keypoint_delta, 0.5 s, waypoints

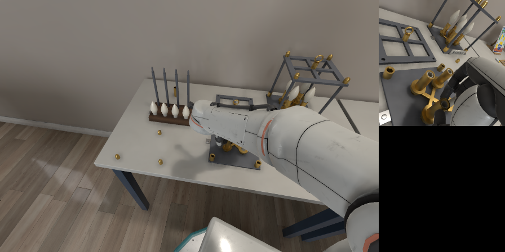R 171 592 423, 7 100 3, 87 -8 49, 10, tips 24 43 155, 25 86 157, 9 64 89, -14 61 79, -31 60 72. Base. Head 27 49. Camera 1487, 0 76 65, 100 0 0

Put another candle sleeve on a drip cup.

R483430546500500480512498505t500492500i499511499m500499508r501495505l501497507
